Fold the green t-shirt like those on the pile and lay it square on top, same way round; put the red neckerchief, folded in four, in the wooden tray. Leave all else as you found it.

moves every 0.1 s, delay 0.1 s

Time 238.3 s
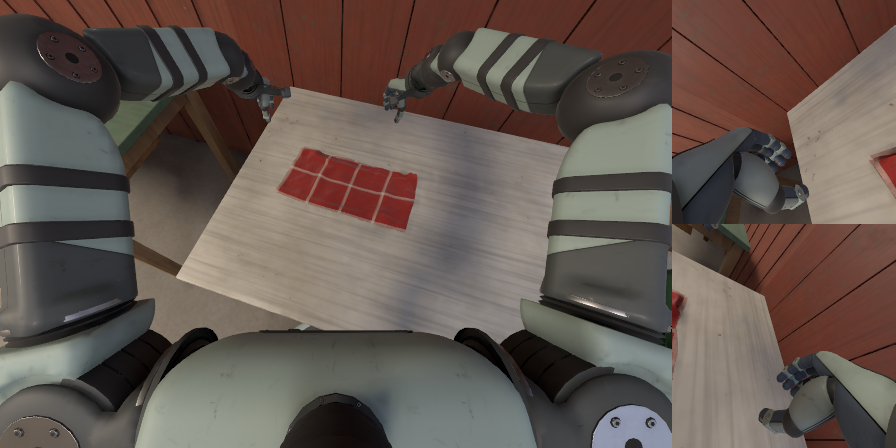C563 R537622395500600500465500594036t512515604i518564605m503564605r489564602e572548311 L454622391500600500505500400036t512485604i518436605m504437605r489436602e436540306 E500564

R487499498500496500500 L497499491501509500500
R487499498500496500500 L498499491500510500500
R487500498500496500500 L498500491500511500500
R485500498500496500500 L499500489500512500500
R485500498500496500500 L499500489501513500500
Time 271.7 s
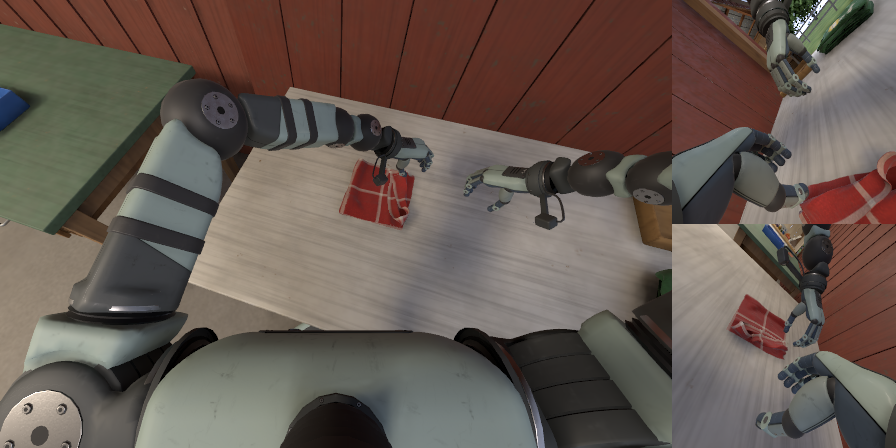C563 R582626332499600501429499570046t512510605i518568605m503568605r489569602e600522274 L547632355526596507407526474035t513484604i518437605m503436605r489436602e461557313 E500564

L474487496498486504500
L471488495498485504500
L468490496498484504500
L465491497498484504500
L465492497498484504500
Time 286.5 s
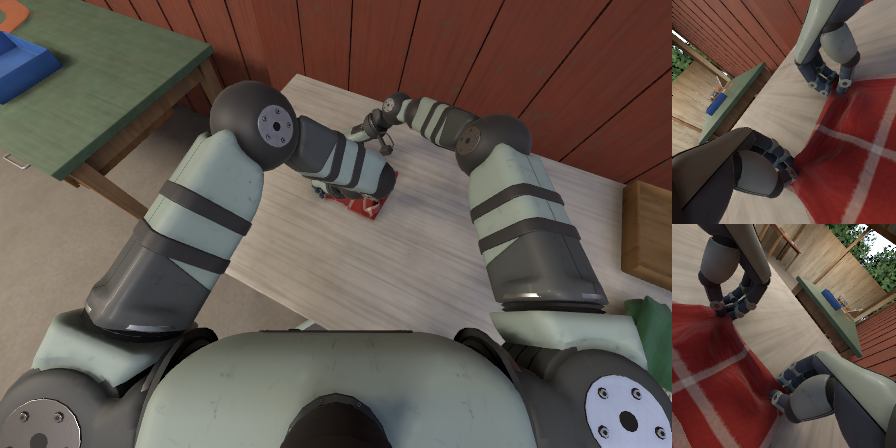C563 R510649379498600494403499524000t514537601i518549604m503548604r489545603e555571318 L495650349503600507574502433000t515463602i518452605m503451605r490455602e479553306 E500564

R500485498i499492497 L499486498t500491496
R500484498 L500485498i499508497
R500484498 L500484498
R501483498 L500483499
R501482498500501501500 L500482499m500503499
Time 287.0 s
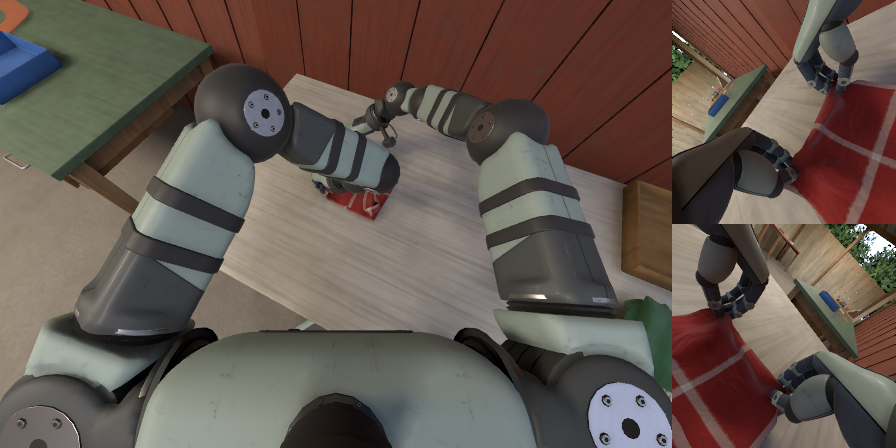C563 R510642379498600494403499524000t514537601i518549604m503548604r489545603e556565317 L495642349503600506574502433000t515463602i517451605m503452604r490456602e478547305 E500564

R502481498 L500482498500501500500
R502480497501502501500 L501481498501502501500
R502480497501502501500 L501480498501502501500
R503479497 L501479498501502501500i500509497
R504479497500502501500 L501479499
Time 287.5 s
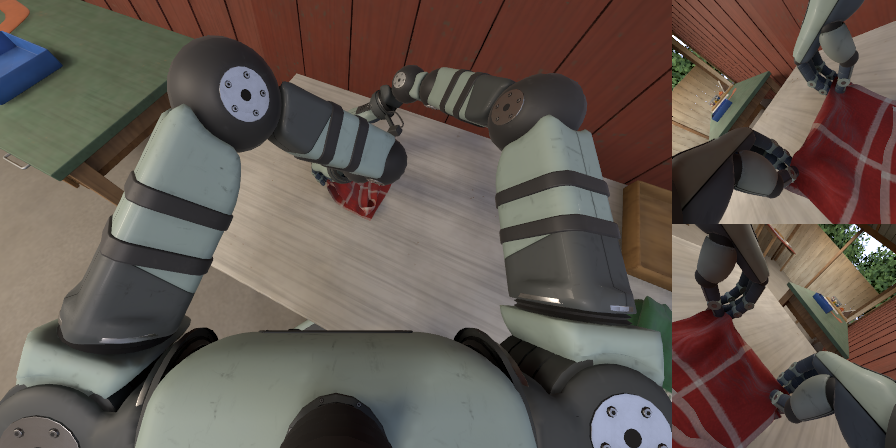C563 R512632379496600495404497526000t514537601i518549604m503548604r489545603e559556315 L496632348503600507573503431000t514463602i517451605m503452604r490456602e476540302 E500564

R504478498 L501479499500502501500
R504477497501503501500 L500478499500503502500m500504499
R504477497501505501500 L500477500501505502500
R505476497501507501500 L499476501501507501500
R506475498501508501500 L498476502501508501500t500490496r500501500
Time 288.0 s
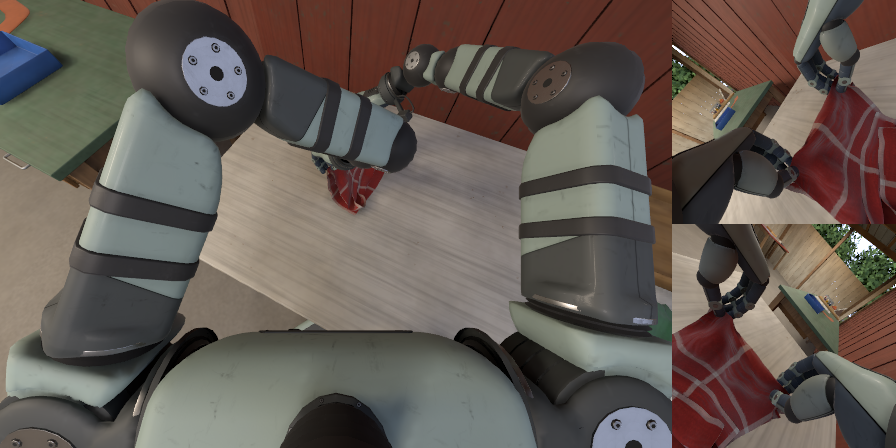C563 R514620378494600496405495532000t514537601i518549604m503548604r489545603e562546312 L497621349500600508568506427000t515463602i518452605m503453605r490456602e475533298 E500564

R506475498501509502500 L497476504502508501500
R506476498501509502500 L497476504502508502500
R506478497502508501500 L497477505501509502500
R506480497502509501500 L496480505501509501500
R505481496501510501500 L495482505501510501500
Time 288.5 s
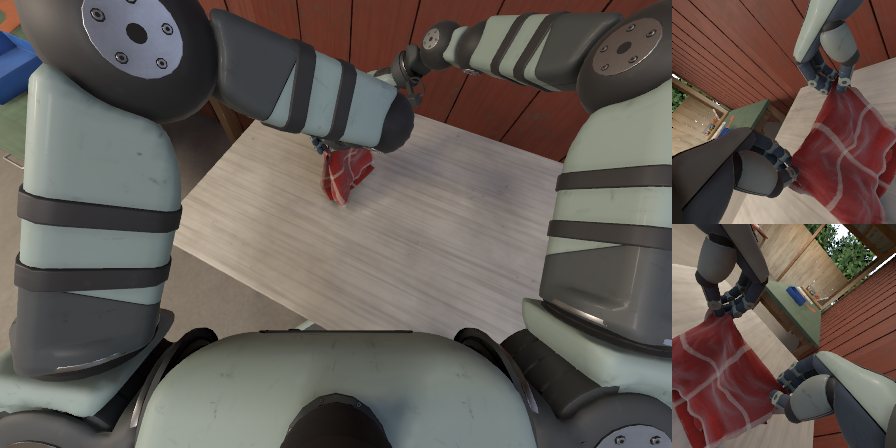C563 R518607377490600500412491546000t514537601i518549604m503548604r489545603e566534306 L496608352499599510556509418000t515463602i518452605m503453605r490457602e470524293 E500564

R504483495501511501500 L496483506501512501500
R504484495501512500500 L495484507502512501500
R504485495501512500500 L494486506502512501500
R503487495501512501500 L494486507501512500500
R503488495501512501500 L495487508501511500500
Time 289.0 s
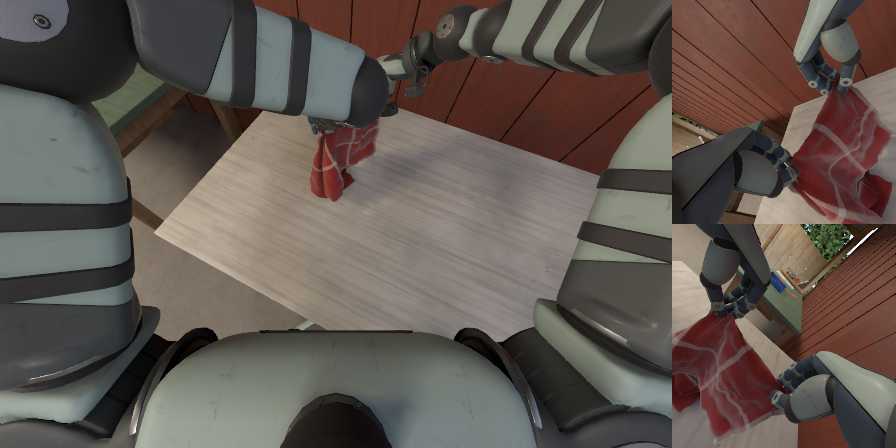C563 R521598376489599504424489564000t514537601i518549604m503548604r489545603e568524298 L494599356499599513537513408000t515463602i518452605m503453605r490457602e461518291 E500564

R503488496501511500500 L495489508501511501500
R502489497501511500500 L495490508501511501500e480500502
R501491497502511500500 L495491508502511500500
R501492497502511500500 L495492507502511500500
R500493497501510500500 L495493507501511501500
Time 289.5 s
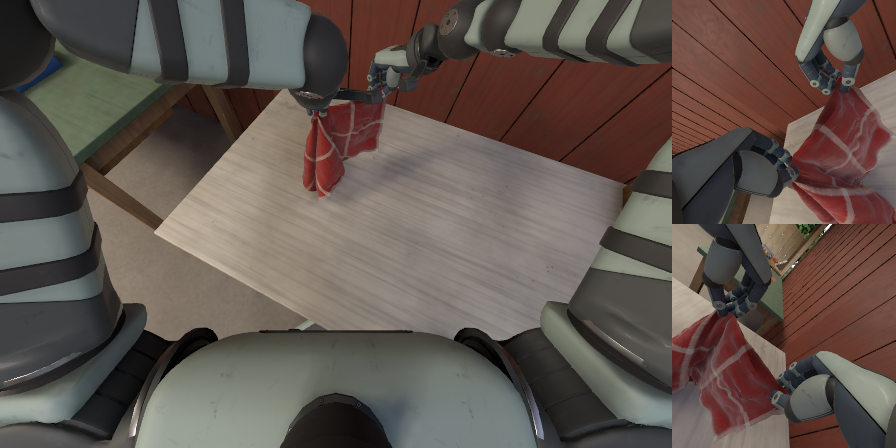C563 R523592375489599509440486578000t514537601i518549604m503548604r489545603e567517292 L492593361502599515516515402000t514463602i518452605m503453605r490457602e450516290 E500564

R500493497501510500500 L496493507501510501500
R500494497501510500500 L496494508501510500500
R499494497501510500500 L496494508501510500500
R499495496501509500500 L496495507500509500500
R499495496501509500500e496497497 L496496506500508500500
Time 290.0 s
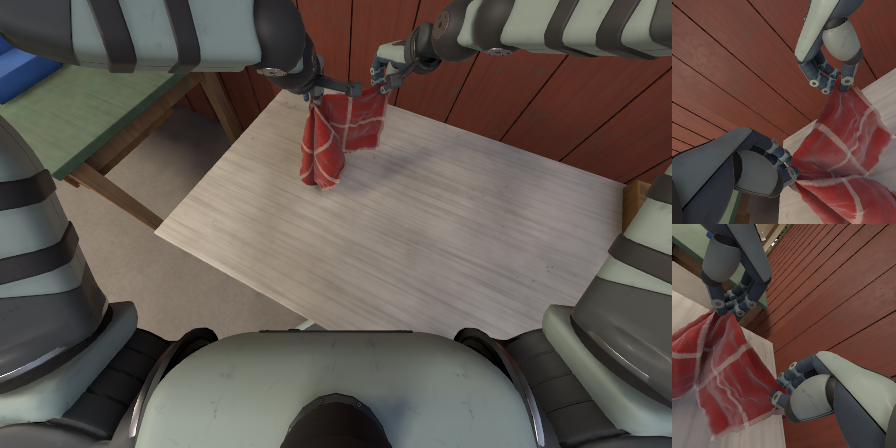C563 R523589374490599513456484588000t514537601i518549604m503548604r489545603e564513287 L490590365504599517496517401000t514463602i518452605m503453605r490457602e442517290 E500564

R499496496500508500500e495497498 L497496506501508500500i499509497
R499497497501508500500 L497496506502508500500
R499497497501507500500 L497497506501507500500
R498498496500507500500 L497497506501507500500
R499498497500506500500 L498497505501506500500
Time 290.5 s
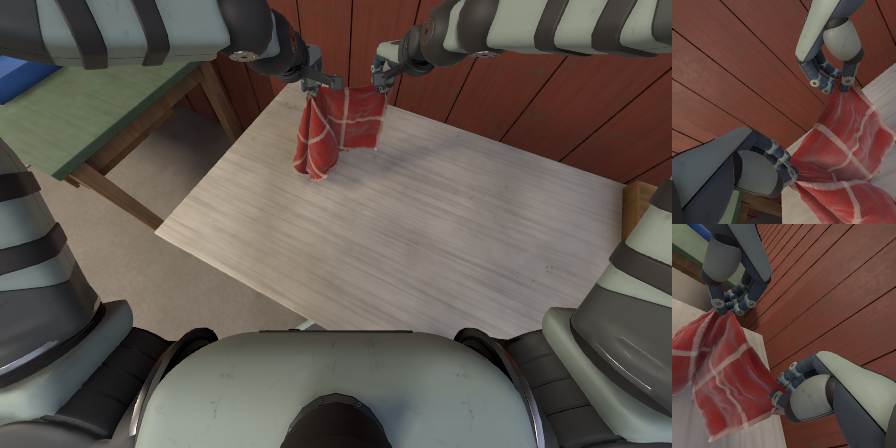C563 R522587372492598515470483594000t514537601i518549604m503548604r489545603e560511284 L488589369506598517482518403000t514463602i517452605m503453605r490457602e436518290 E500564

R499498498501505500500 L498499504500505500500
R499498498501503500500 L499499502500503500500
R500499498 Lt500489496i500510497
hold
Lm501504498r500501500
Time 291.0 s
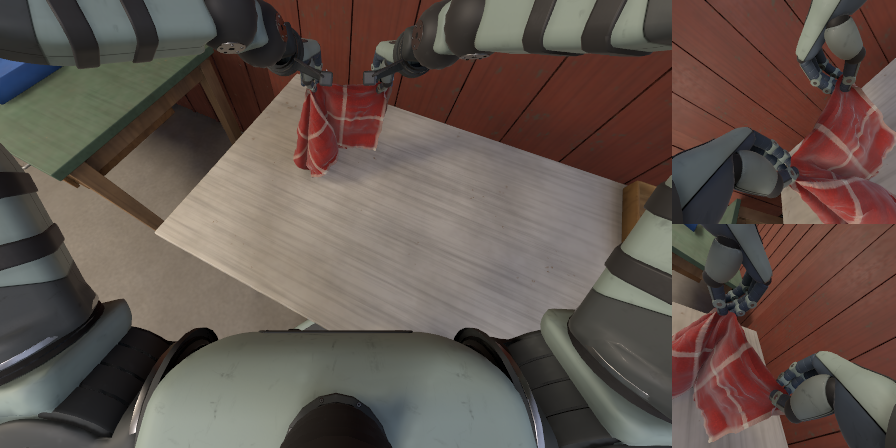C563 R522587372493598517477482596000t514537601i518549604m503548604r489545603e558510283 L488588372508598517474519405000t514464602i517452605m503453605r490457602e433520291 E500564

hold
Lt500488495
R501500499 L500500498
hold
hold
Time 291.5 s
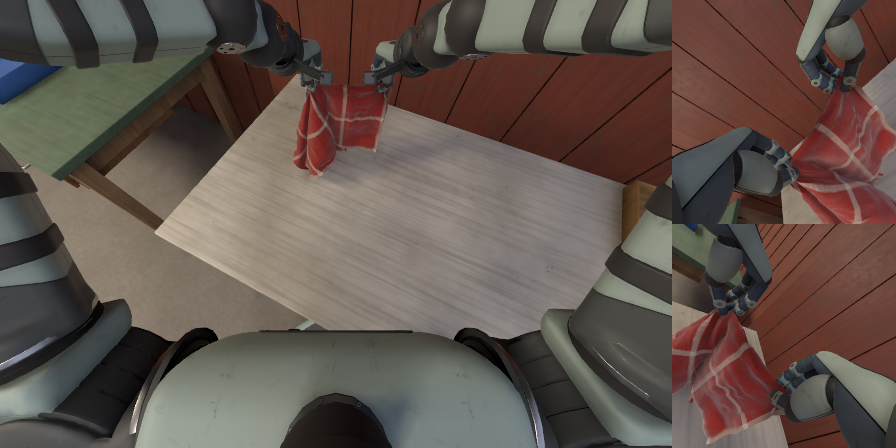C563 R522587372493598517477482596000t514537601i518549604m503548604r489545603e558510283 L488588371508598517474519405000t514464603i517452605m504454604r490458602e433520291 E500564

R500500499
L500499499
hold
hold
hold
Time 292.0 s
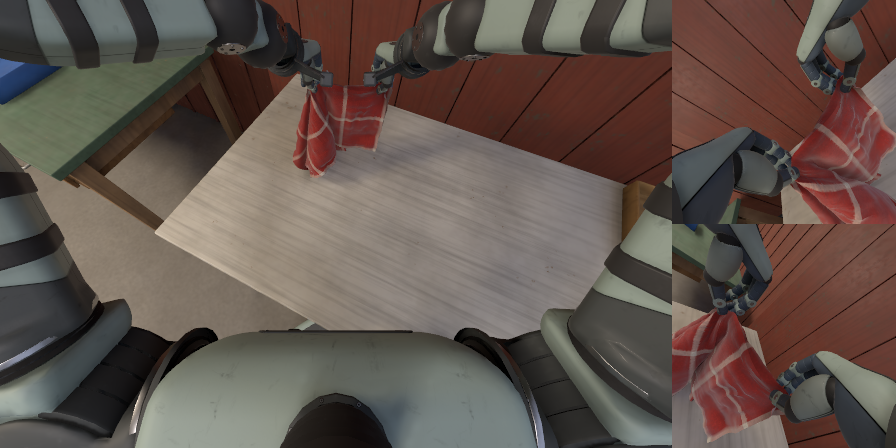C563 R522587372493598517477482596000t514537601i518549604m503548604r489545603e558510283 L488588371508598517474519405000t514464603i517452605m504454604r490458602e433520291 E500564

hold
hold
hold
hold
hold
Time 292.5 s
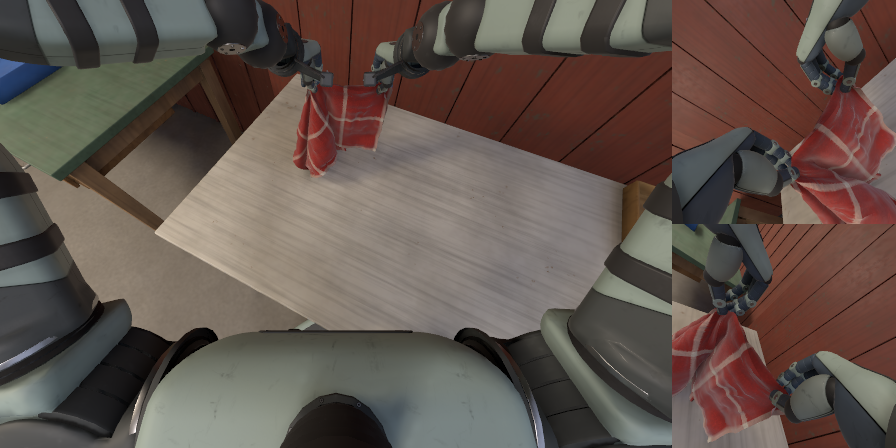C563 R522587372493598517477482596000t514537601i518549604m503548604r489545603e558510283 L488588371508598517474519405000t514464603i517452605m504454604r490458602e433520291 E500564

hold
hold
hold
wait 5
Re504503504
Re514506507
